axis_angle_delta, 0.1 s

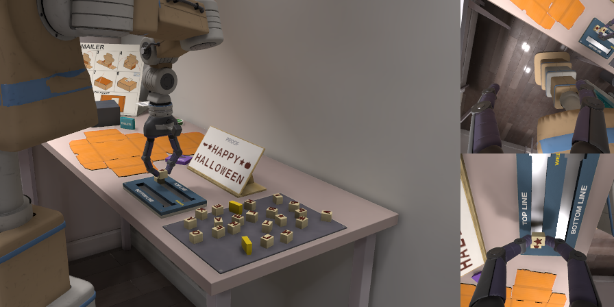R 404 -126 49, 0 0 -100, -88 48 0, 16, tips 0 -15 145, 0 18 146. L 282 204 368, 0 0 -100, 0 -100 0, 126, tips 0 75 146, 0 -74 147. Base. Camera -636 -821 515, 85 41 -32, 44 -90 1

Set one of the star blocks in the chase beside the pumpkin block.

right position: 0.0 -0.1 0.0; rotation: -0.74 -0.62 0.25 0.1; gripper: 0.2; thumb: 0.0 2.4 -1.2; index: 0.0 -3.5 -2.0
left position: 0.0 0.0 0.0
base: 0.0 0.0 0.0
